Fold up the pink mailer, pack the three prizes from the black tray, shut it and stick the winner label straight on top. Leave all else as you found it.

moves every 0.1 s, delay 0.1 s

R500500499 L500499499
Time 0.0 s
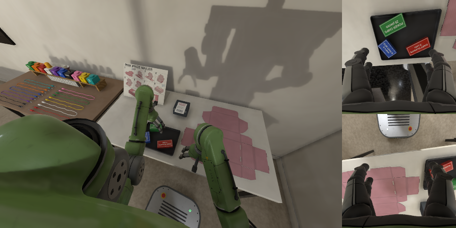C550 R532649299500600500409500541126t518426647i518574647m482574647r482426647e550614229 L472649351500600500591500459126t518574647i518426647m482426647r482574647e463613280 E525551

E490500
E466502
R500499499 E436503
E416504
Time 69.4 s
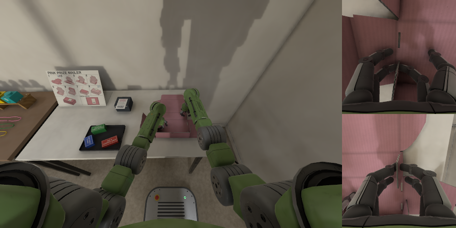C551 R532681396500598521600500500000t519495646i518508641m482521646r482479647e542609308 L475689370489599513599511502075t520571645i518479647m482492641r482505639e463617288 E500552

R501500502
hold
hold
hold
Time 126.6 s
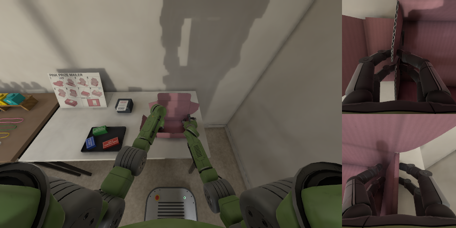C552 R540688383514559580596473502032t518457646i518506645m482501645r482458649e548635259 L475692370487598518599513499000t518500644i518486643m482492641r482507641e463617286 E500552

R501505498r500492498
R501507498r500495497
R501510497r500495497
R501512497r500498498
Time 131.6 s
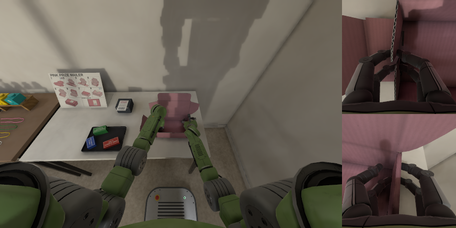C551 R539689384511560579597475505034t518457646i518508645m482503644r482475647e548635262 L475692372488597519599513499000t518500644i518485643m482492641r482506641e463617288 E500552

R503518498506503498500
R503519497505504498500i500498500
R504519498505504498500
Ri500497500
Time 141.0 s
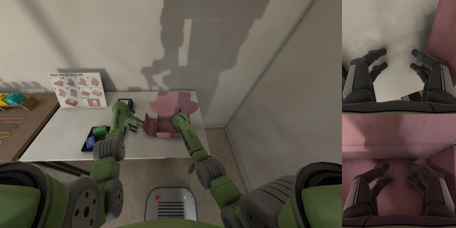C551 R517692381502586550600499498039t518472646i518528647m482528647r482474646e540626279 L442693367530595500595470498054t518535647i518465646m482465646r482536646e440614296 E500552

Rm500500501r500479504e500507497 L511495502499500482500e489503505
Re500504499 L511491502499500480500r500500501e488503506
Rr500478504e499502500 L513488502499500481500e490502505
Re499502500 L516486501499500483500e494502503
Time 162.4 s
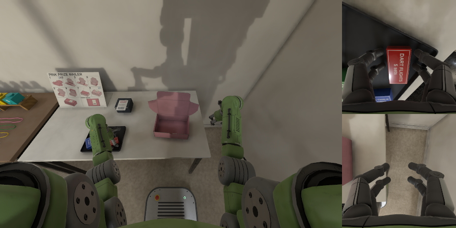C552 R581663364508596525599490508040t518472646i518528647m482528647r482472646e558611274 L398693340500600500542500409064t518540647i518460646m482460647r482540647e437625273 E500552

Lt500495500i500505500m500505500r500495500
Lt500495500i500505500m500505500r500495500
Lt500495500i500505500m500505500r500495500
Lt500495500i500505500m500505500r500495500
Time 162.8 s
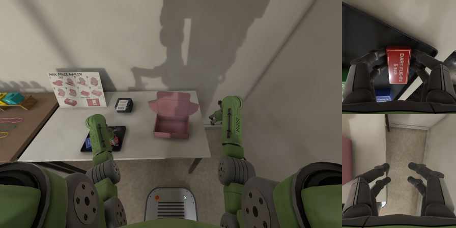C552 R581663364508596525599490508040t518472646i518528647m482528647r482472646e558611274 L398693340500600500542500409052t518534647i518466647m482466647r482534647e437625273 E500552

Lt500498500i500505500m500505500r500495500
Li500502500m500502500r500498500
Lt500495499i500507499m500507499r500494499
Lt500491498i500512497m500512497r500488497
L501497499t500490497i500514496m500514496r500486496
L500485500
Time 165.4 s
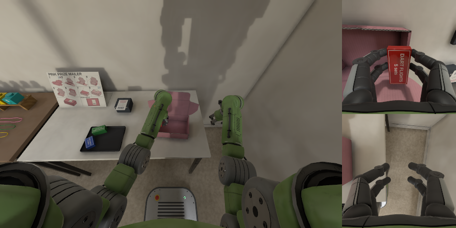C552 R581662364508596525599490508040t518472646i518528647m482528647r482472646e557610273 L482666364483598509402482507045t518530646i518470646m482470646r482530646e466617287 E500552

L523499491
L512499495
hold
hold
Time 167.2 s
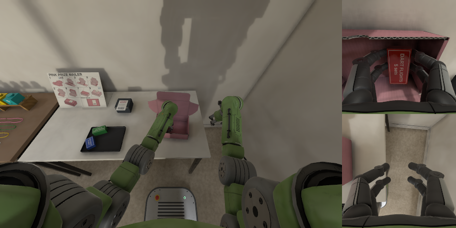C552 R581664364508596525599490508040t518472646i518528647m482528647r482472646e557610273 L488688365483598508402483507045t518530646i518470646m482470646r482530646e469622288 E500552

hold
hold
hold
Lt500493499i500510498m500510498r500490498
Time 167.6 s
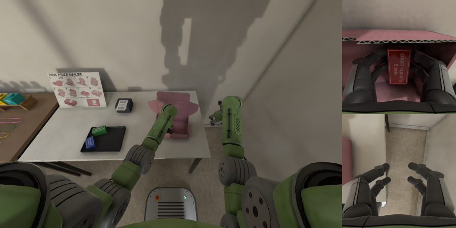C552 R581664364508596525599490508040t518472646i518528647m482528647r482472646e557610273 L488692365483598508402483507045t518530646i518470646m482470646r482530646e469623289 E500552

Lt500498500i500503500m500503500r500497500
Lt500501500i500499500m500499500r500501500
Lt500501500i500499500m500499500r500501500
L499499499t500502500i500498500m500498500r500502500
Lt500502500i500498500m500498500r500502500
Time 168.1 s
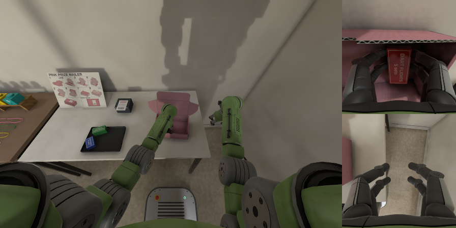C552 R581664364508596525599490508040t518472646i518528647m482528647r482472646e557610273 L488692365483598509402483507048t518532647i518468647m482468647r482532647e469623288 E500552

Lt500504500i500496500m500496500r500504500
hold
Lm500497500
hold
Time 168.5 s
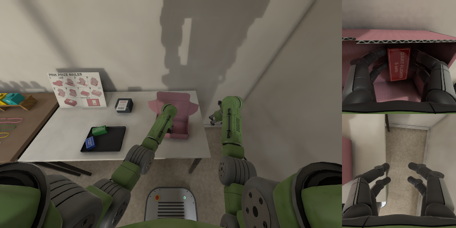C552 R581664364508596525599490508040t518472646i518528647m482528647r482472646e557610273 L488692365483598509402483507056t518536647i518464647m482464647r482536647e469623289 E500552

L500497499t500501500
L501482497i500499500
L503465494
L503450492
L499444492
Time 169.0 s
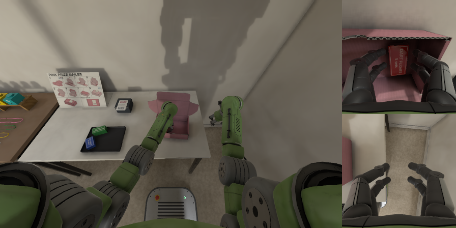C552 R581664364508596525599490508040t518472646i518528647m482528647r482472646e557610273 L489684364483598509402483507057t518537647i518464647m482464647r482536647e469621287 E500552

L481452498500499500500
L461466506500497500500
L447484511500495500500
L441497513500493500500
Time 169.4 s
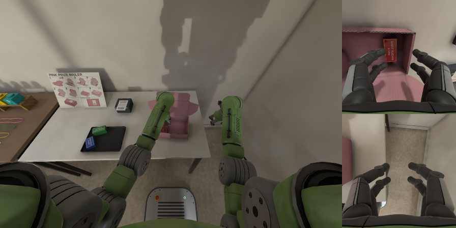C552 R581664364508596525599490508040t518472646i518528647m482528647r482472646e557610274 L481665364484598509402483505057t518537647i518463646m482463647r482536647e465615286 E500552

L438504507501491500500
L437504501502491499500
L438504493502490499500
L439503487502489500500
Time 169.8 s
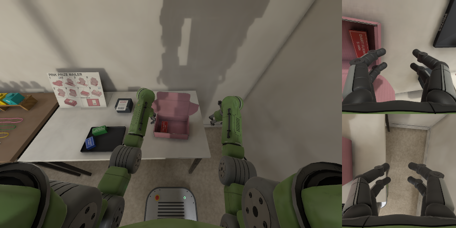C552 R581664364508596525599490508040t518472646i518528647m482528647r482472646e557610273 L455665367484598508401485493057t518537647i518463646m482463647r482536647e456617286 E500552

L439503485502489500500
L440503485502489499500
L440504483501488498500
L440504482500488497500
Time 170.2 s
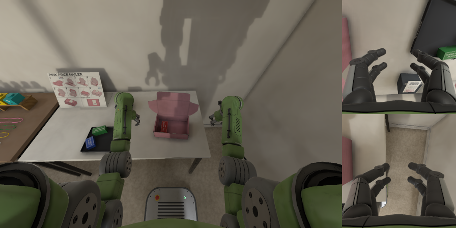C552 R581664364508596526599490508040t518472646i518528647m482528647r482472646e557610274 L428667362485598509404487477057t518537647i518463646m482463647r482536647e447619281 E500552

L440503481499489496500
L440503480498489495500
L441503479498490494500
L441503479498491494500
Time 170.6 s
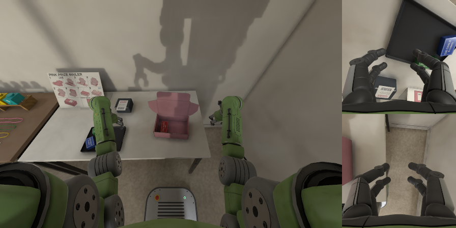C552 R581664364508596525599490508040t518472646i518528647m482528647r482472646e557610273 L402669354491599505408493461057t518537647i518463646m482463647r482536647e437618280 E500552

L441503479498491495500
L442503480498492496500
L445503481498495498500
L451502483499497499500
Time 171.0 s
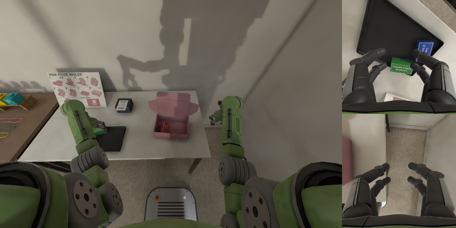C552 R581664364508596526599490508040t518472646i518528647m482528647r482472646e558610273 L376671345499600501414500449057t518537647i518463646m482463647r482536647e423614283 E500552

L461501486
L472500490
L486500494
L497499498
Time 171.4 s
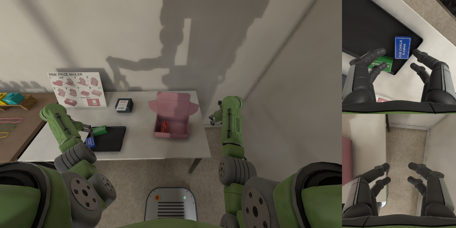C552 R581664364508596525599490508040t518472646i518528647m482528647r482472646e558610273 L358672339501600500416501446057t518537647i518463646m482463647r482536647e413611285 E500552

hold
hold
hold
hold
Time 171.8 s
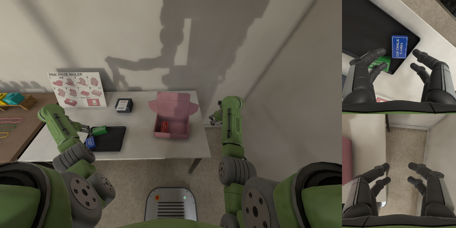C552 R581664364508596525599490508040t518472646i518528647m482528647r482472646e558610273 L357672339501600500415501447057t518537647i518463646m482463647r482536647e412611285 E500552

hold
L502499499
Le502508500
hold
Le501505500
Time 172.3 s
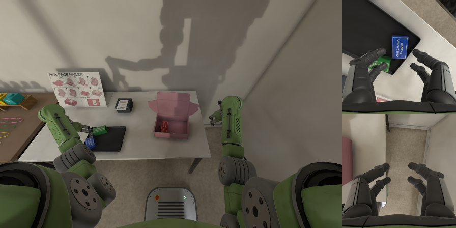C552 R581664364508596525599490508040t518472646i518528647m482528647r482472646e558610274 L357672339500600500415500447057t518537647i518463646m482463647r482536647e412612285 E500552

hold
L501505499t500505500i500494500m500494500r500506500
L501517498500501500500t500509500i500491500m500490500r500510500
L501527498
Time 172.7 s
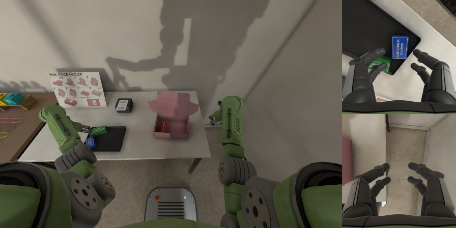C552 R581664364508596525599490508040t518472646i518528647m482528647r482472646e558610274 L357674339500600500415500447063t518539647i518461647m482461647r482539647e412613285 E500552

L500532499i500495500m500495500
L500531499
L501526499
L501517499
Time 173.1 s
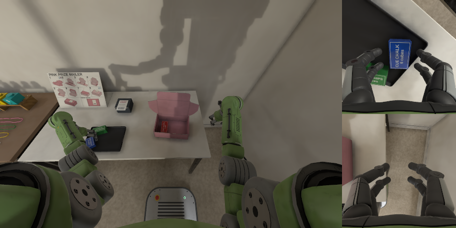C552 R581664364508596525599490508040t518472646i518528647m482528647r482472646e558610273 L357688338501600500415501447075t518546647i518455647m482454647r482546647e412617285 E500552

hold
hold
hold
hold
Lt500495500i500505500m500505500
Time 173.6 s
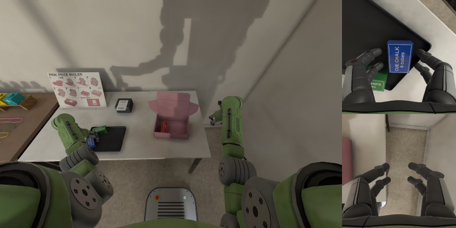C552 R581664364508596525599490508040t518472646i518528647m482528647r482472646e558610274 L357691338500600500415500447075t518546647i518454647m482454647r482547646e412618285 E500552

L501500499
Lt500495500i500505500m500505500
Lt500495500i500505500m500505500
Lt500495500i500505500m500505500
Lt500495500i500505500m500505500
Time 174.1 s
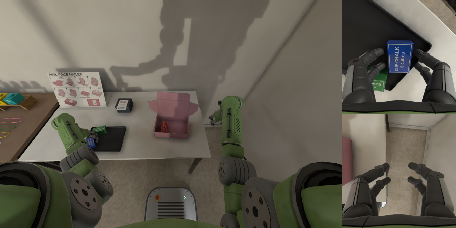C552 R581664364508596525599490508040t518472646i518528647m482528647r482472646e558610274 L357691339500600500415500447064t518540647i518460647m482460647r482547646e412618285 E500552

Lt500495500i500505500m500505500
Lt500495500i500505500m500505500
Lt500495500i500505500m500505500
Lt500495500i500505500m500505500
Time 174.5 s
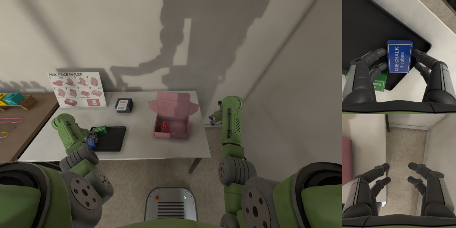C552 R581664364508596525599490508040t518472646i518528647m482528647r482472646e558610274 L357691339500600500415500447052t518534647i518466647m482465647r482547646e412618285 E500552

Lt501500500i500501500m500505500
Lt500497499i500504499m500504499r500495500
Lt500493498i500510498m500508498r500489500
Lt500488497i500514497m500512497r500484499
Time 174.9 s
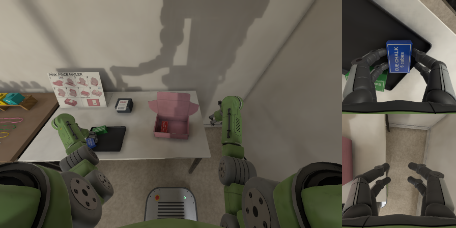C552 R581664364508596525599490508040t518472646i518528647m482528647r482472646e558610274 L357691339500600500415500447050t519533647i518467647m482469647r482547646e412618285 E500552

L501492499
L502478499
L504463501r500488499
L511454503501501500500t499489498r500496500
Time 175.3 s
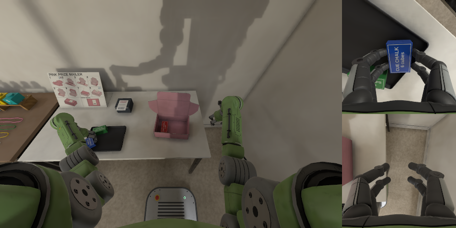C552 R581664364508596525599490508040t518472646i518528647m482528647r482472646e558610273 L358687338500600500415500447047t519532646i518469646m482471646r482535646e413618284 E500552

L525459507500502499500
L540474511500504499500e520499500
L550487514500505498500e524505499
L553492516501506498500
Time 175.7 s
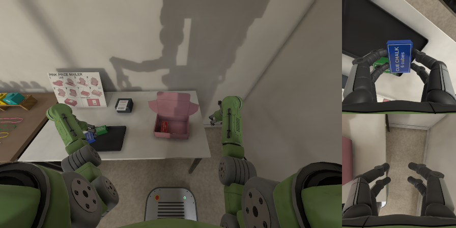C552 R581664364508596525599490508040t518472646i518528647m482528647r482472646e558610274 L368672341500600501413501450047t518532647i518469646m482471646r482535646e419615284 E500552

L553494516501507498500
L553495515500507497500
L554494516501507497500
L554494516501508497500
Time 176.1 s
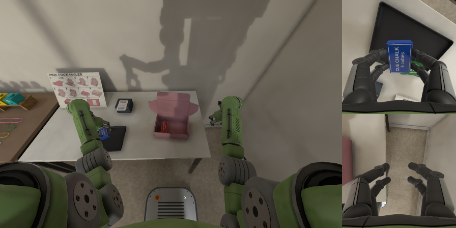C552 R581664364508596525599490508040t518472646i518528647m482528647r482472646e558610273 L390670348503600501409503459047t518532647i518469646m482471646r482535646e429617282 E500552

L553495515501508497500
L553495515501509497500
L553495515502509497500
L553495515502509497500
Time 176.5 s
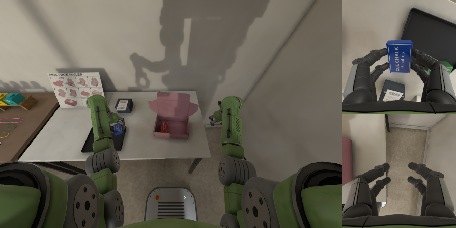C552 R581664364508596525599490508040t518472646i518528647m482528647r482472646e557610273 L413669355507600502405507470047t518532647i518469646m482471646r482535646e437617283 E500552

L553495515502508497500
L552495515502508497500
L552495515502509497500
Re500499501 L552495514502509497500e515500512
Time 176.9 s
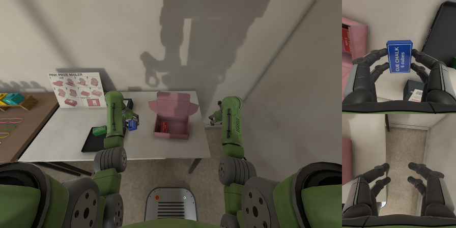C552 R581664364508596525599490508040t518472646i518528647m482528647r482472646e557610273 L436667362510599503402511483047t518532647i518469646m482471646r482535646e444616285 E500552

L552495512502508498500
L553496509502507498500
L554496504502507498500
L554497500502507498500
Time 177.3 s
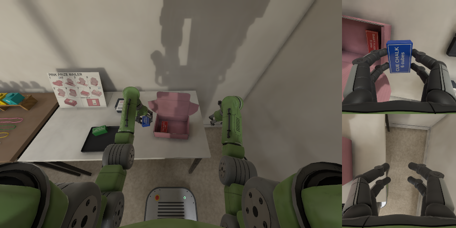C552 R581664364508596525599490508040t518472646i518528647m482528647r482472646e557609273 L460665368513599504401514496047t518532647i518469646m482471646r482535646e452615289 E500552

L554498497502507497500
R500499499 L553499495502506498500
L553499494501505498500
L554499494501504498500
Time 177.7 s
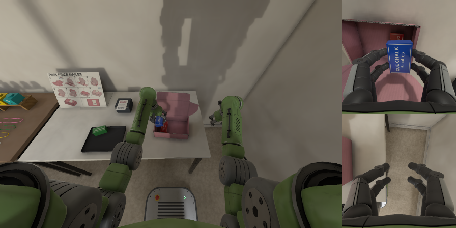C552 R581664364508596525599490508040t518472646i518528647m482528647r482472646e557609273 L484664368516599505401516506047t518532647i518469646m482471646r482535646e460614289 E500552

L551499495
L544499495
L537498496
L529499496
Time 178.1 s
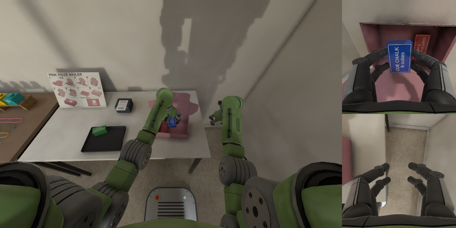C552 R581664364508596525599490508040t518472646i518528647m482528647r482472646e557609273 L506664366517598505402517510047t518532647i518469646m482471646r482535646e468613290 E500552

L519499497
L508499498
Lm501509498
hold
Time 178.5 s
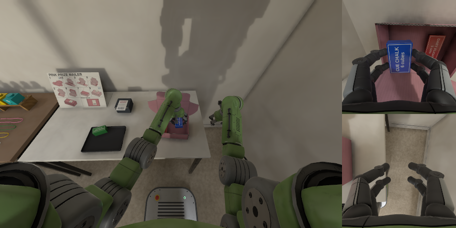C552 R581664364508596525599490508040t518472646i518528647m482528647r482472646e557609273 L515664365518598505402517510047t518532647i518469646m482471646r482535646e472612291 E500552

hold
hold
hold
L498499499
L497499499
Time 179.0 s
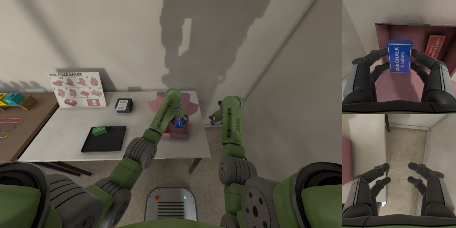C552 R581664364508596525599490508040t518472646i518528647m482528647r482472646e557609273 L515664365518598506402517510047t518532647i518469646m482471646r482535646e472612291 E500552

hold
hold
hold
L500514501
L502530504
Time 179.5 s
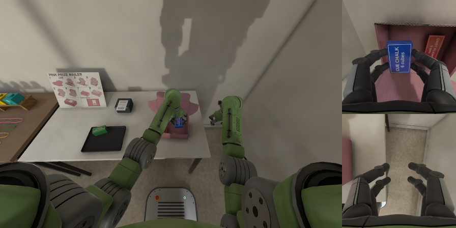C552 R581664364508596525599490508040t518472646i518528647m482528647r482472646e557609273 L514664365518598506402517510047t518532647i518469646m482471646r482535646e472612291 E500552

L503541505
L504545505
L504540504
L503529503
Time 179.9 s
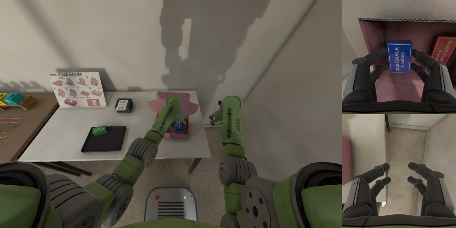C552 R581664364508596525599490508040t518472646i518528647m482528647r482472646e557609273 L516681367518598505402517509047t518532647i518469646m482471646r482535646e473616294 E500552

L502515501
L500504499
hold
hold
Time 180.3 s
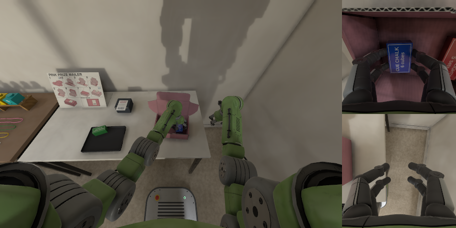C552 R581664364508596525599490508040t518472646i518528647m482528647r482472646e557609273 L517689368518598505402517510047t518532647i518469646m482471646r482535646e474618295 E500552

Lt500492498i501508498m501506499r500497499
L500500499t500497500i500503500m500502500r500499500
Lt500501500i500499500m500499500r500501500
Lt500501500i500499500m500499500r500501500
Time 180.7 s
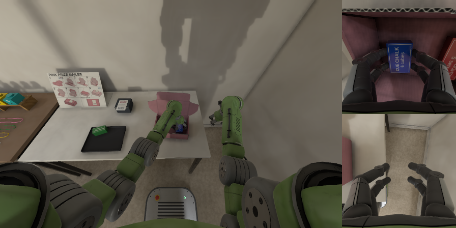C552 R581664364508596525599490508040t518472646i518528647m482528647r482472646e557609273 L517689368518598506402517510048t518533647i518469646m482470647r482536646e474618295 E500552

Lt500502500i500498500m500498500r500502500
Lt500502500i500498500m500498500r500503500
Lt500504500i500495500m500494500r500504500
Li500495500m500494500r500502500
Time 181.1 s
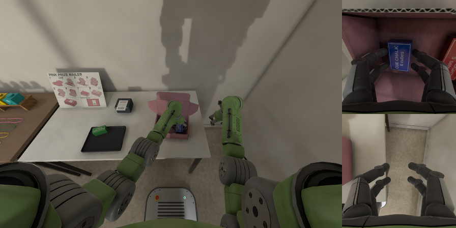C552 R581664364508596525599490508040t518472646i518528647m482528647r482472646e557609273 L517689368518598506402517510053t518536647i518466646m482468647r482538646e474618295 E500552

L499499499m500495500r500500501
hold
L499496499r500499500
L497483496m500499500
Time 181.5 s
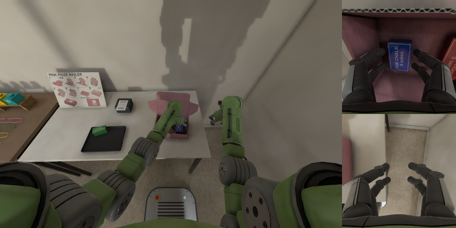C552 R581664364508596525599490508040t518472646i518528647m482528647r482472646e557609273 L517689368518598506402517510060t518538647i518462646m482463647r482539647e474618295 E500552

L495467493
L491454491
L485447490e493490492
Re500503502 L470455493499497500500e487492494
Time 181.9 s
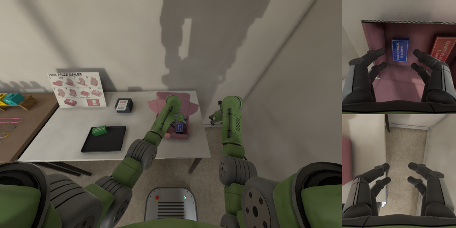C552 R581664364508596525599490508040t518472646i518528647m482528647r482472646e557609273 L515674366518598506402518510060t518538647i518462646m482462647r482538646e472616292 E500552

L454469497498493500500e482495496
L444486500496487501500
L439497502495481501500
L438503503495477501500
